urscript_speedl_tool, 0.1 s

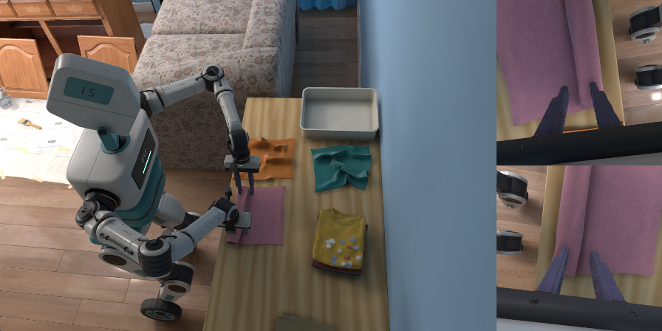R -198 1449 791, 6 98 21, 99 -3 -14, 38. L -174 1449 967, -1 97 -23, -99 2 15, 38. Base. Camera 1493, -9 79 60, 99 11 0

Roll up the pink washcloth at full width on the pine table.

speedl(in_tool([0.009, -0.010, -0.036, -0.48, -0.01, -0.10]), a=5) # right
rq_move(179) # right
speedl(in_tool([0.018, 0.012, -0.041, 0.49, 0.00, 0.03]), a=5) # left
rq_move(180) # left
set_base([0.000, 0.000, 0.00])
